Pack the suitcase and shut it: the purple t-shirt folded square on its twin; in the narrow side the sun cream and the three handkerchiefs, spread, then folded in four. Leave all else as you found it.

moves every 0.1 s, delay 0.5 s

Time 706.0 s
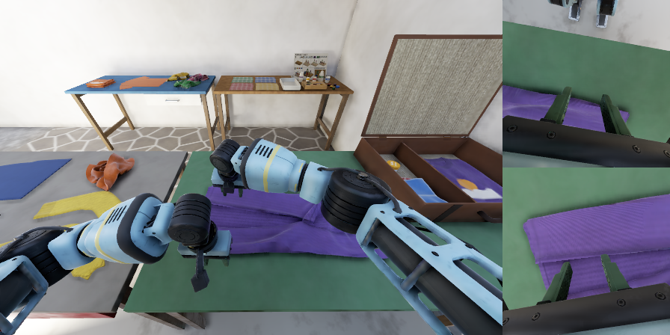C541 R478624349500598520600501493048e543564296 L470625290507600500401507507048e393586277 E500541

B504505500
B504505500
B504505500
B505506500
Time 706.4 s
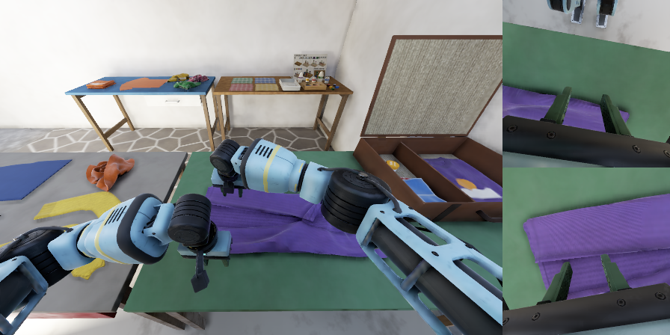C541 R478624349500598520600502493048e543564296 L470625291507600500400507507048e392586278 E500541

B506506500
L500500500 B506506500
B506507500
B506508499
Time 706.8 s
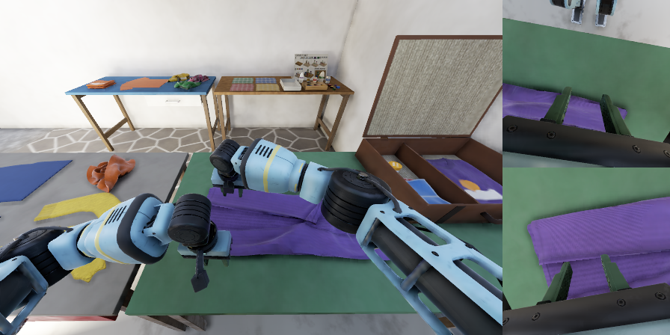C541 R478624349500598520600502493048e543564297 L470625291507600500400507507048e392586278 E500541

B507508499
B507507500
B507507500
B507508500
